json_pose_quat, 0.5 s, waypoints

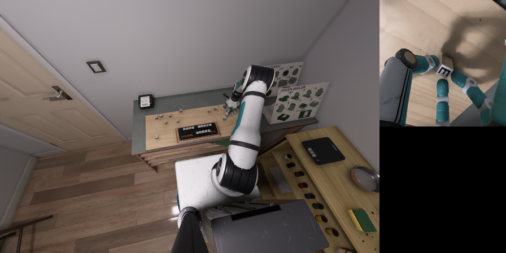R 605 -281 865, 0 0 -100, -41 -91 0, 25, tips 0 -21 146, 112 -37 129, 12 16 146, -12 16 146, -112 -36 130. Base. Head -10 60. Camera 9 173 1748, 49 -9 -87, -17 -98 0
{"arm": {"position": [0.605, -0.281, 0.865], "rotation": [0.002, -0.977, 0.212, 0.000], "gripper": 0.025, "thumb": [0.000, -0.021, 0.146], "index": [0.112, -0.037, 0.129], "middle": [0.012, 0.016, 0.146], "ring": [-0.012, 0.016, 0.146], "little": [-0.112, -0.036, 0.130]}, "base": [0.000, 0.000, 0.000], "head": [-0.175, 1.046]}

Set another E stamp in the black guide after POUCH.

{"arm": {"position": [0.605, -0.280, 0.859], "gripper": 0.001, "thumb": [0.000, -0.014, 0.146], "index": [0.113, -0.036, 0.129], "middle": [0.008, 0.011, 0.145], "ring": [-0.008, 0.011, 0.146], "little": [-0.112, -0.036, 0.129]}, "head": [-0.177, 1.046]}
